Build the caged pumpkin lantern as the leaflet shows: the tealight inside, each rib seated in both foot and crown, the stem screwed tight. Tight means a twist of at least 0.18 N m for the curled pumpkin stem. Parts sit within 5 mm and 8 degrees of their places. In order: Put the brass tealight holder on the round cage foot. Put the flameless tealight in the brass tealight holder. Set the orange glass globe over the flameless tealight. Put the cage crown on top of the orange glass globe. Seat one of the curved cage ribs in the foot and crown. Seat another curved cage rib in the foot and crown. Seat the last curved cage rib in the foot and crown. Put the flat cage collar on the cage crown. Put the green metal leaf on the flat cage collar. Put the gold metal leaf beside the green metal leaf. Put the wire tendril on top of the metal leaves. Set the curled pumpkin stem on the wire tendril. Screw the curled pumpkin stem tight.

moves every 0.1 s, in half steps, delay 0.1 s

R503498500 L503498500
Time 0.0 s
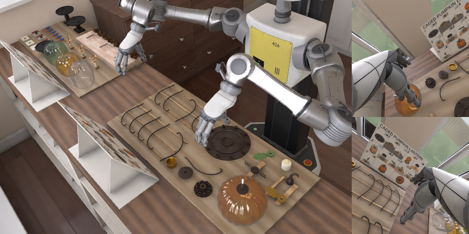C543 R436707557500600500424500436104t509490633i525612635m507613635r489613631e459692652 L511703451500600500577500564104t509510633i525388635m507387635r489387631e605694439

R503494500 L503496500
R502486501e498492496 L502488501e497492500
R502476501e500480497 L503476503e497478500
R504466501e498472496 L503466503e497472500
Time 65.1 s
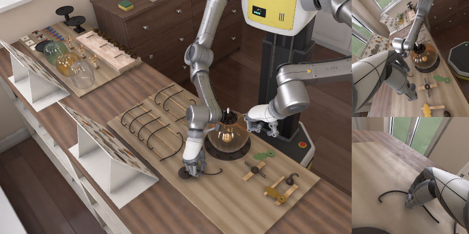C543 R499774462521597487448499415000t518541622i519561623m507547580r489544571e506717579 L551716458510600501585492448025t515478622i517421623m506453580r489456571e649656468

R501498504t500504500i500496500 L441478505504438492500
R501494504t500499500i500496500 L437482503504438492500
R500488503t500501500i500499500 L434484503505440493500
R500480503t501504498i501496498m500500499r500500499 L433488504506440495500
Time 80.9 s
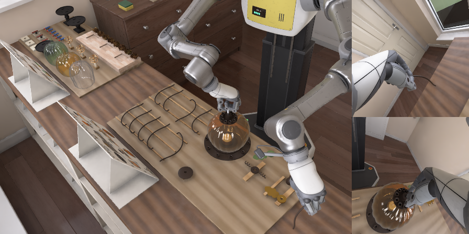C543 R529728498500600500600500492000t518543622i519560623m507547575r489544567e480692580 L569715382519598497475508596000t518457622i519441624m507453574r489462568e621652468

R495498504t501509496i502491496m500500497r500501497
R497498503t501510496m500500497r500501497
Rt501510496i501490495m500500497r500501497
hold
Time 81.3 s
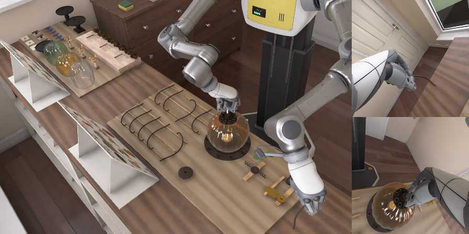C543 R529728498500600500600500492000t518543622i520561624m507547571r489545563e479692580 L569715382519598497475508596000t518457622i519441624m507453574r489462568e621652468

Rt501509497m500501498r500501498
hold
Rt501510496r500502499
R495498504
R494498505t501511496m500501499
R495498504t501511495i502489494
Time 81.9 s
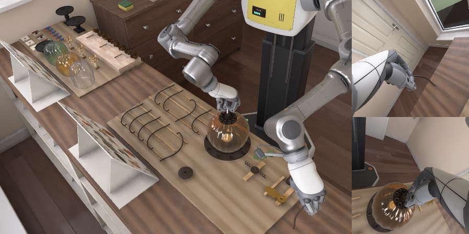C543 R528727498500600500600500492000t518543622i519561624m507548569r489547560e479692580 L569715382519598497475508596000t518457622i519441624m507453574r489462568e621652468

Rt501511495
Rt501511495
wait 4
R498496504
hold
hold
hold
R501498504t501506498i501494498
Rt500501500i500499500
Rt500499500i500501500
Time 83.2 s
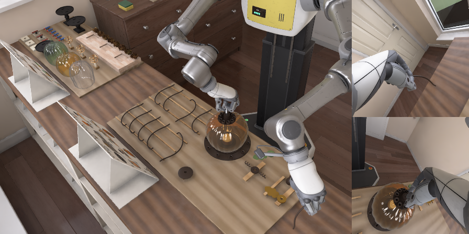C543 R528727499500600500600500492000t518542623i519561624m507549568r489547560e479692580 L569715382519598497475508596000t518457622i519441624m507453574r489462568e621652468

hold
R500496503t500499499i500501499
R500494503i500501500
R500480503t499495500i499505500m500500501
R497468505502502499500t499494500m500499506r500498505
R489464512503508497500t499496500r500497507
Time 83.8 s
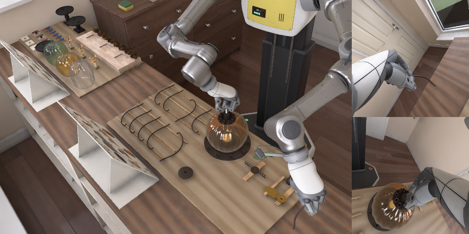C543 R528726498500600500600500492001t518539622i519564624m507549568r489547560e479691580 L569715382519598497475508596000t518457622i519441624m507453574r489462568e621652468

R477468522507516496500i500501500m500500506r500497507
R460488539513528494500i500499500m500500506r500499506
R447512555518534493500m500499505
R447534568513534494500m500499504r500500503
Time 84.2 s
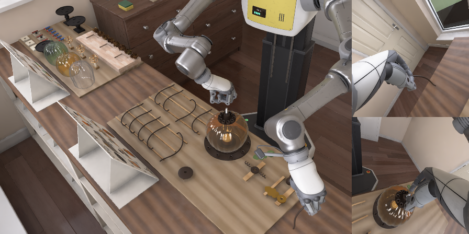C543 R523720503503600505598498479006t517535622i518567624m507548575r489544568e474690585 L569715382519598497475508596000t518457622i519441624m507453574r489462568e621652468

R458550575507530496500
R467562575504526499500m500500502
R470570573503524500500
R466572565504528502500
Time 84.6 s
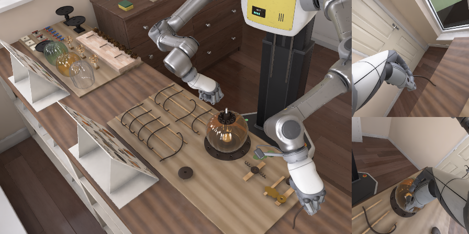C543 R513730518508599511590497457005t517535622i518567624m507547579r489544571e467699604 L569715382519598497475508596000t518457622i519441624m507453574r489462568e621652468

R460572558507534499500
R456572553509538495500
R456574550509538495500
R464576544509532495500
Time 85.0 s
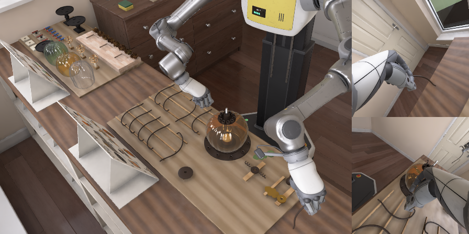C543 R505746531512598513577499436005t517535622i518567624m507547580r489544571e466707624 L569715382519598497475508596000t518457622i519441624m507453574r489462568e621652468

R473572536506526495500
R488556523503516497500
R499538514
R502520506500502500500
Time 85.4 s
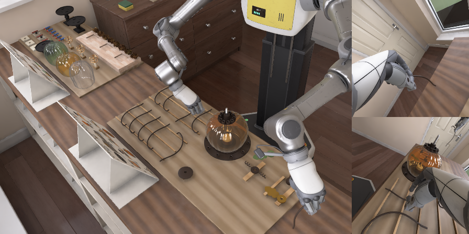C543 R499762538519597515562500422005t517535622i518567624m507547580r489544571e469713636 L569714382519598497475508596000t518457622i519441624m507453574r489462568e621652468

R503506503
hold
hold
hold
hold
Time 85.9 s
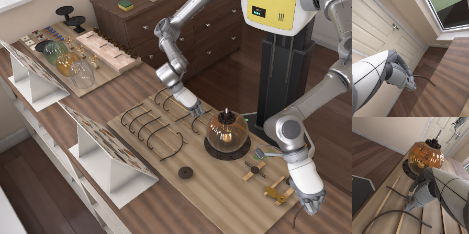C543 R499764539519597515562500421005t517535622i518567624m507547580r489544571e470714637 L569715382519598497475508596000t518457622i519441624m507453574r489462568e621652468

hold
hold
R500498500
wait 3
R503506503
R505514503
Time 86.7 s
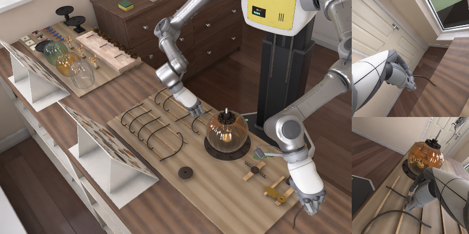C543 R499764539519597515562500421005t517535622i518567624m507547580r489544571e470714637 L569715382519598497475508596000t518457622i519441624m507453574r489462568e621652468

R505524503
R507530505
R505526506501500502500
R504518505
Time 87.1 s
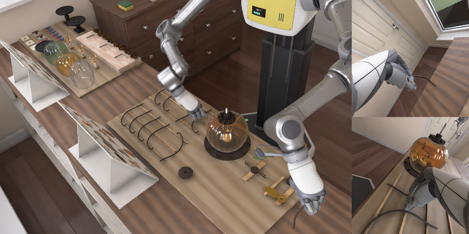C543 R500770539519597516562500421005t517535622i518567624m507547580r489544571e472716637 L569715382519598497475508596000t518457622i519441624m507453574r489462568e621652468

R503510503
hold
hold
hold
L495486512500498500500
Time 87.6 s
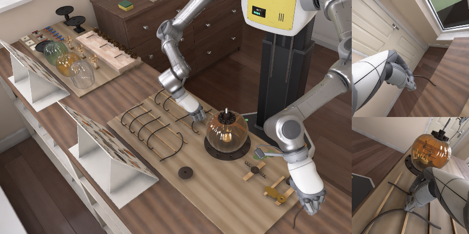C543 R500772539518597516562501421005t517535622i518567624m507547580r489544571e473717637 L569715382519598497475508596000t518457622i519441624m507453574r489462568e621652468

L485476526500494500500
L472480550500488500500
R500498503 L458492575500482500500
L449506588500476500500e461504509
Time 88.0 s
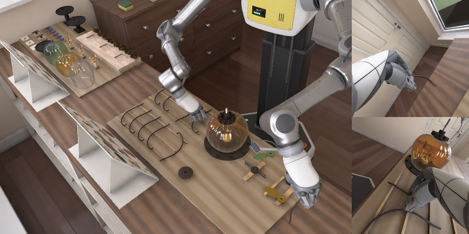C543 R500772539518597516562501421005t517535622i518567624m507547580r489544571e473717637 L566712388519598498470508595000t518457622i519441624m507453574r489462568e621651468

L447514595500474500500e450506509
L446518598500476500500
L448520596502478499500
L446520598503478497500
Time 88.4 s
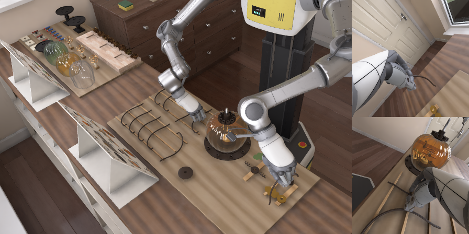C543 R500772539518597516562501421005t517535622i518567624m507547580r489544571e473717637 L554714407518598500454509588000t518457622i519441624m507453574r489462568e614652469

L446516598503478497500e436516520
L444516597502480499500e427494522
L442514596502484499500e423474526
L442512596503486497500e418466533
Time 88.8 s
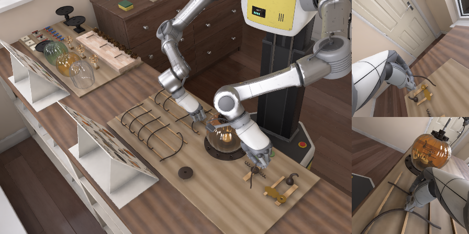C543 R500772539518597516562501421005t517535622i518567624m507547580r489544571e472717637 L542719428519598503440509580000t519457622i519441624m507453574r489462568e603654472

Re502500496 L441514594504486499500e413466540
L440518593503486500500e408466549
L441522592501486502500e407474555
L440524590500488500500e417498557
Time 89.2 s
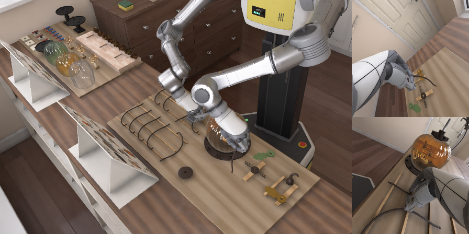C543 R500772539518597516562501421005t517535622i518567624m507547580r489544571e473717637 L529723448519598506432508573000t519457622i519441624m507453574r489462568e586645480

L443526587500490500500e420508560
L452532585501490502500e432518555
L461532578501492502500
L478528558501494502500
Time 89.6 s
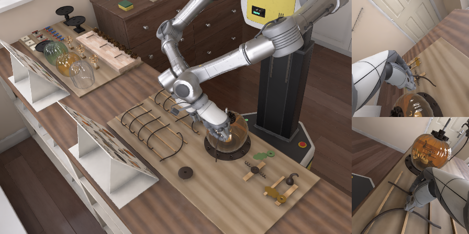C543 R500772540519597516562501421005t517535622i518567624m507547580r489544571e473717637 L516729467518598508426508567000t519457622i519441624m507453574r489462568e570645491

L495524538
L504514517
L505504506
hold
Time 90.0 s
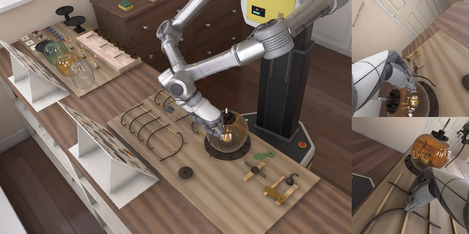C543 R500772539519597516562501421005t517535622i518567624m507547580r489544571e473717637 L513735476517598508425508565000t519457622i519441624m507453574r489462568e566649495

hold
hold
hold
L506498498
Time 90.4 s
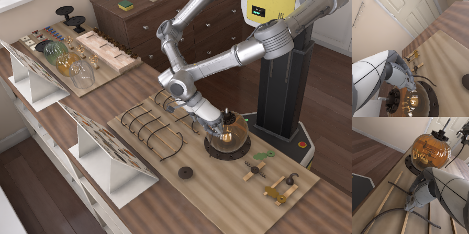C543 R500772540519597516562501421005t517535622i518567624m507547580r489544571e473717637 L513735476517598509425508565000t519457622i519441624m507453574r489462568e566649495

L507498496
hold
hold
hold
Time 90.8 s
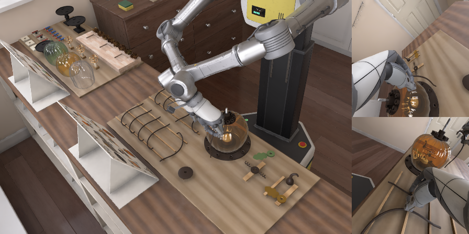C543 R500772539519597516562501421005t517535622i518567624m507547580r489544571e473717637 L513735476517598509425507565000t519457622i519441624m507453574r489462568e566649494

L505500506500496497500e488502513
L510502512498492494500e480498520
L515504521495486491500e477502525
L520506527497484490500e474502528
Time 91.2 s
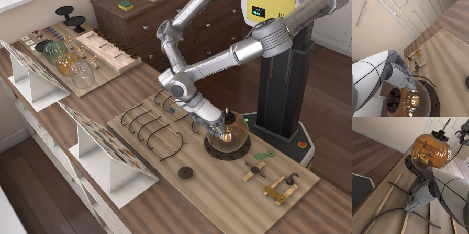C543 R500772539519597516562501421005t517535622i518567624m507547580r489544571e473717637 L515736477520598508422511562000t519457622i519441624m507453574r489462568e564648496

L519508526498488491500e478500521
L515506521499492496500e484502516
L512502514e489502509
L508500506
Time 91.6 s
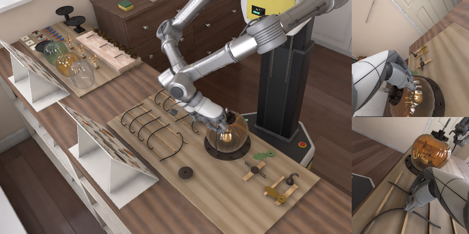C543 R500772540519597516562501421005t517535622i518567624m507547580r489544571e473717637 L518737482524597509418515555000t519457622i519441624m507453574r489462568e561647500

hold
L504498502
hold
hold
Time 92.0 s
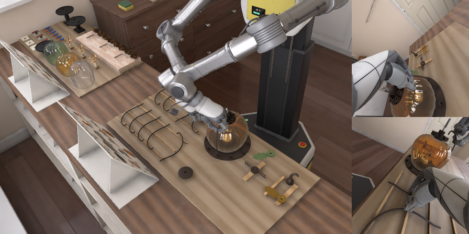C543 R500772539519597516562501421005t517535622i518567624m507547580r489544571e473717637 L518738483524597509418515555000t519457622i519441624m507453574r489462568e561646500

L503500500
L501502502
L501506502
L501510502500502500500
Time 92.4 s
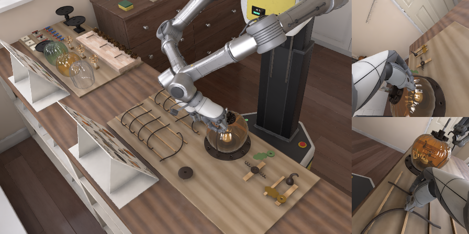C543 R500772539519597516562501421005t517535622i518567624m507547580r489544571e473717637 L518738483524597509418515555000t519457622i519441624m507453574r489462568e560647500

L503512500
L503510500
L503506500
hold
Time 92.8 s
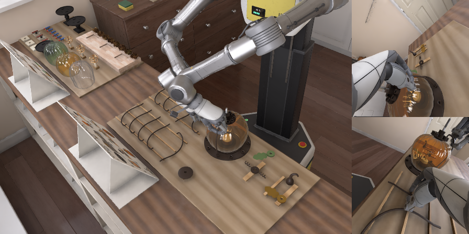C543 R500772539519597516562501421005t517535622i518567624m507547580r489544571e473717637 L518741483524597509418516556000t519457622i519441624m507453574r489462568e560649501

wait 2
Rt500503500i500496500 L504500502t501495498i501506497
Rt501504500i501495500 Lt500499500i500501500
Ri501495500 Lt500501500i500499500
Rt501504500i501495500 L503498500
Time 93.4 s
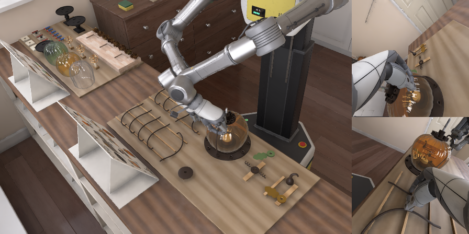C543 R500772540519597516562501421002t518537622i519564624m507547580r489544571e473717637 L518741483524597509418516556000t518457622i519441624m507453574r489462568e560650501

Rt500504500i500495500 Lt500501500i500499500
Rt500504501i500495500 L503494500t500501500
Rt500504500i500495499 L499482498t499505499i499495499
R503496500t500502499i501497498 L495466497500502503500t499510500i499491499m500500502r500498502
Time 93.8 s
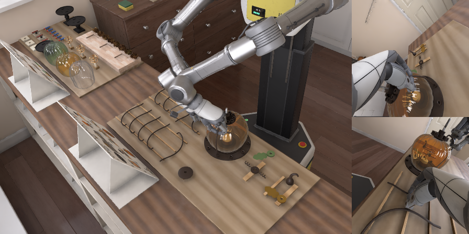C543 R500772539519597516562501421000t518541622i519559624m507547580r489544571e473717637 L518741483524597509418515556000t518459622i519439625m507453574r489462568e560649501

R503484500t500506497i501494496m500500497r500500498 L484448500502512506500t498511500i498489499r500496503e500460503
R503468500t501510495i502490494r500500497 L474438504505524509500t498511501i499489500m500500502e498438510
R496446498498496504500t500508496i501493496m500500496r500500497 L468444509509536516500t498511500i499490500m500500502r500497502e507432502
R489432493496490511500t501510496i502491496m500500497r500500497 L465456511514548520500i499493500m500500504e519442489
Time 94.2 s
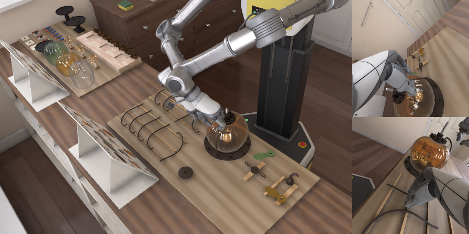C543 R500769539519597516562501421000t518542622i520557623m507547578r489544569e472716637 L514731483521597508423511563013t516470622i518428623m507453576r489458570e560640501

R479432481491482523500t501509496i502492496m500500497r500500497 L464466510518552521500e527462477
R470444473486472533500t501510496i502491495m500500497r500500497 L464472510520554520500e535480467
R465458472480468538500t501509497i501492496m500500497r500500497 L464474510521554519500i500499500
R467468470474466540500t501509497m500500497r500501497 L462476511523554518500
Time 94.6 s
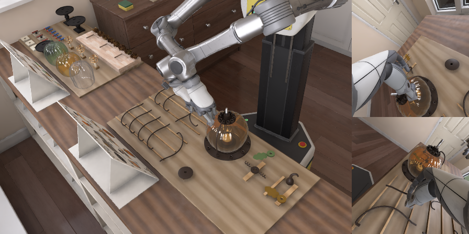C543 R494756536501599510571506430000t518543622i521557623m507547574r489544566e466709633 L505724485511598514452493588025t515478622i517421623m507453580r489457571e566630497

R474476469470466539500t501508496m500500497r500501497 L461476512526554515500
R479476468466468537500t501508496m500500497r500501497 L461476512526554512500
R483476465463470534500t501509496m500501497r500501498 L461478509526552509500
R488476458462470532500t501510496 L461480510528552508500e504518492
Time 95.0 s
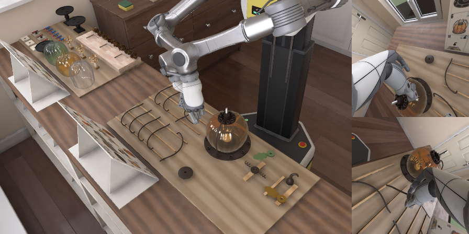C543 R487750528473595485584515447000t518543622i520557624m507547570r489545562e464705632 L495719489510596528492473596025t515478622i517420623m507453580r489457571e572628492

R491476452459470529500t501510496i501491495r499502499 L466492516527548504500
R494474450458472528500t501510495m500501499 L474504519523542502500
R494474450461474525500t501510495 L487516519514528501500
R497476453466476521500 L499520517507514502500
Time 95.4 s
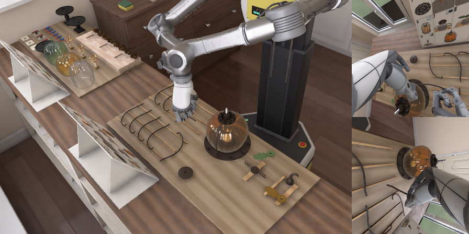C543 R483744516461578451590521461000t518543622i520556624m507548568r489547560e464706633 L488717492520589540526456586025t515478622i517420623m507453580r489457571e572633491

R497482463473482515500 L505514512
R499486474481490508500 L505504503
R501492489490494503500
R502498499496498501500
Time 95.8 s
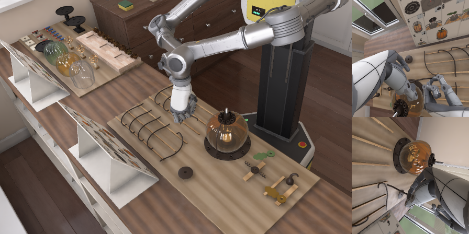C543 R482739507461561431592524469000t518543622i520556623m507549568r488547560e465707632 L487720494522588541532453582025t515478622i517420623m507453580r489457571e571635491

hold
hold
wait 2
R506498500
hold
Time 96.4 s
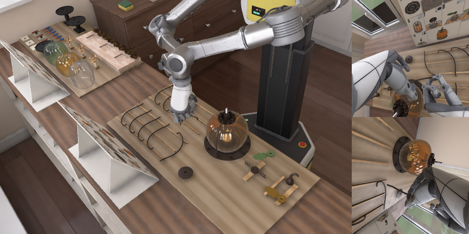C543 R482739506461560430592524469000t518543622i520556623m507549568r488547560e465707633 L487720494522588541532453582025t515478622i517420623m507453580r489457571e572635491

hold
hold
L504502505500502503500t500497500i500503500
L505508506497506505500t501493500i501507500
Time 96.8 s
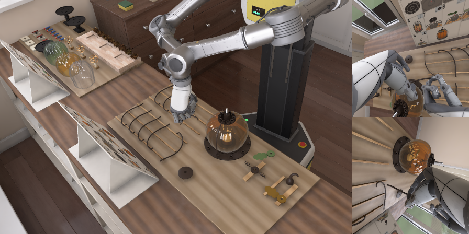C543 R482739506461560430592524469000t518543622i520556623m507549568r488547560e465707633 L487720494522588541532453582025t515478622i517420623m507453580r489457571e572635491

L506514508493508511500t501490500i501510500
L508518512493510514500t501490500i501511500
L509520514495510512500t500498500i500503499
L509522514496508511500t500501500i500501500
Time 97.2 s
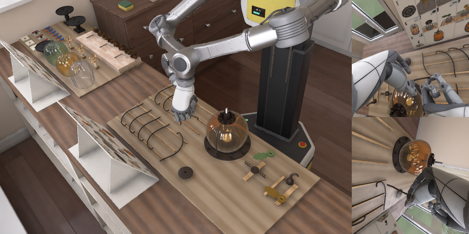C543 R482739506461560430592524469000t518543622i520556623m507549568r488547560e465707633 L488724496518592536541460582010t517468622i518431624m507453580r489457571e574636488

Rt501511495i501492496 L508522512498506507500t500498500i500502500e505508496
L508522509t500497500i500502500
R503498500 L506516508t501493499i501506498m500500498r500499498
L505510506t500499500i500501500m500500501r500499500
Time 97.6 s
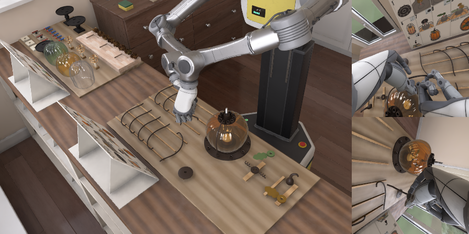C543 R482739506461560430592524469000t518543622i520556624m507549568r488547560e465707633 L489729498516593534545463581008t517466622i518432623m507453580r489457571e575637487

L505504503t500499500i500502500m500500501
Li500499501r500500501
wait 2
Lt500497500i500503500
L503500500t500496500i500504500
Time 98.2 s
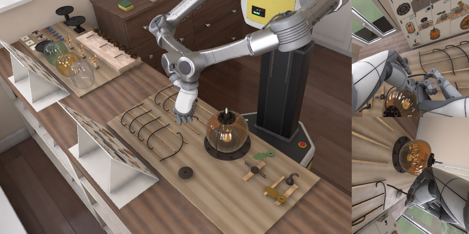C543 R482739506461560430592524469000t518543622i520556624m507549568r488547560e465707633 L489730499516593534545463581005t517465622i519434623m507453580r489456571e575638487

Li500505500
Lt501496500i501505500
Lt501496500i501505500
Lt501496500i501505500
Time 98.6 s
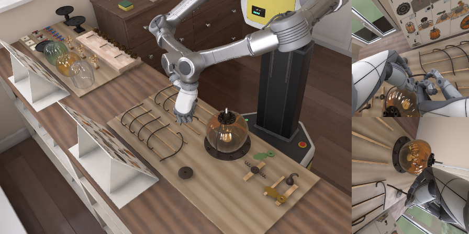C543 R482739506461560430592524469000t518543622i520556624m507549568r488547560e465707633 L489730499516593534545463581000t518460622i519439624m507453580r489456571e575638487

Lt500499500i500502500
Lt500497499i500503498m500500499
Lt500493497i501507495m500500496r500500497
Rt501511494 Lt501490496i502510494
Rt501511494 Lt501490496m500500496r500500497
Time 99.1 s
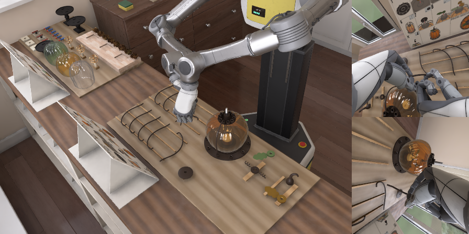C543 R482739506461560430592524469000t518543622i520556624m507549568r488547560e465707633 L489730499516593534545463581000t518459622i519441623m507453579r489456571e575638487

Rt501511494 Lt501490497m500500497r500500497
Rt501511495 Lt500491497m500500497r500500497
Rt501511495i501493497 Lt500491497m500500497r500500497
Rt501512495 Lt500491497m500500497r500499497
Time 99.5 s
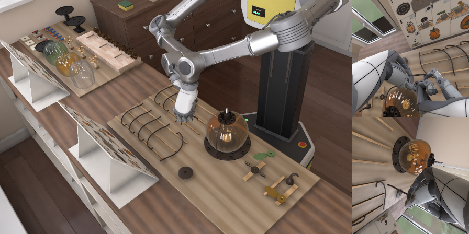C543 R482739506461560430592524469000t518542622i520556623m507549568r488547560e465707633 L489730499516593534545463581000t518457622i520442623m507453574r489456566e575638487

Rt501512495 Lt500491497m500500497r500499497
Rt501511494 Lt500491496m500500497r500499497
Rt501511494 Lr499502500
hold
